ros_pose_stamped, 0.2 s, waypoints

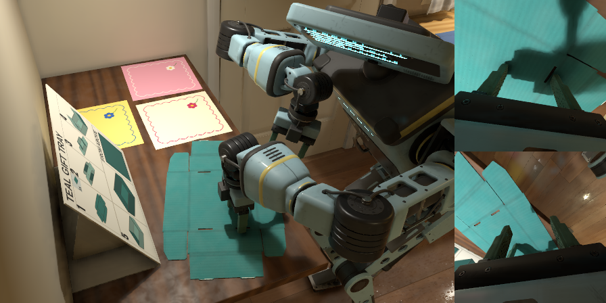R 362 -18 95, 22 -6 -97, -81 54 -21, 68. L 521 78 15, 0 0 -100, 2 100 0, 76. Base. Camera 768 738 823, -24 -72 -65, -95 30 2
right_pose: {position: {x: 0.3623, y: -0.0183, z: 0.0950}, orientation: {x: -0.473, y: 0.874, z: -0.077, w: 0.083}}
right_gripper: {position: 0.0680}
left_pose: {position: {x: 0.5212, y: 0.0784, z: 0.0150}, orientation: {x: -0.010, y: -1.000, z: 0.000, w: 0.002}}
left_gripper: {position: 0.0764}
base: {forward: 0.0000, left: 0.0000, turn_left: 0.000}

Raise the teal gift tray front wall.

right_pose: {position: {x: 0.3614, y: -0.0275, z: 0.0830}, orientation: {x: -0.571, y: 0.810, z: -0.095, w: 0.098}}
right_gripper: {position: 0.0620}
left_pose: {position: {x: 0.5112, y: 0.0901, z: 0.0130}, orientation: {x: 0.015, y: -1.000, z: -0.005, w: 0.000}}
left_gripper: {position: 0.0760}
base: {forward: 0.0003, left: -0.0003, turn_left: 0.000}
